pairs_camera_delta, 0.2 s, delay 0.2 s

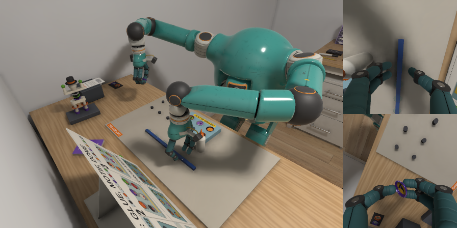R -135 -156 970, 6 80 60, -29 58 -76, 12, tips 0 -16 129, 12 13 130, -12 14 130. L 34 134 691, 6 81 59, -75 42 -51, 34, tips 0 26 145, 12 -25 147, -12 -25 146. Base. Camera 557, -5 -81 -59

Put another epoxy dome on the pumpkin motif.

R: position x=+0 y=+0 z=+0 grip=-1 thumb thumb_x=+0 thumb_y=+0 thumb_z=+0 index index_x=+0 index_y=-1 index_z=+0 middle middle_x=+0 middle_y=-1 middle_z=+0 | L: position x=+0 y=+14 z=+8 rotation rx=+0.0 ry=+0.4 rz=+0.3 grip=-1 thumb thumb_x=+0 thumb_y=+0 thumb_z=+0 index index_x=+0 index_y=+1 index_z=+0 middle middle_x=+0 middle_y=+0 middle_z=+0
